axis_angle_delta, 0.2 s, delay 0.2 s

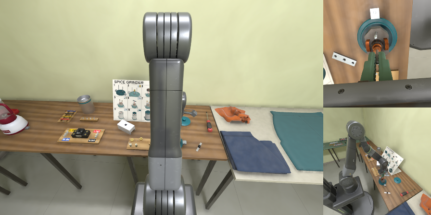R 439 -57 127, 0 0 -100, -100 1 0, 5. Base. Camera -84 3 738, 76 3 -64, 4 -100 0

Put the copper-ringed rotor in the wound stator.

position: 0.0 0.0 -1.4; gripper: 0.0
base: 0.0 0.0 0.0
